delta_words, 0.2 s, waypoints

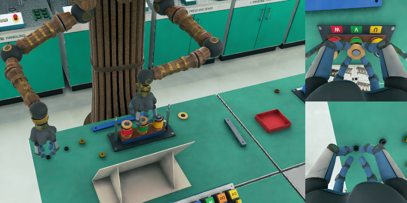R -464 1422 1222, 0 100 0, 92 0 -38, 33, tips 0 -26 179, 27 0 179, 0 27 179, -26 0 179. L 22 1337 1403, -1 100 0, 38 0 93, 53, tips 0 36 179, 36 0 179, 0 -37 179, -36 0 179. Base. Camera 1478, 4 65 76, 100 -6 0

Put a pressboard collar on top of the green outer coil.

R right 0 open 1t500499500i500500500m500500500r500500500 L right 0 close 15t500497499i496500499m500504499r504500499 B500500500
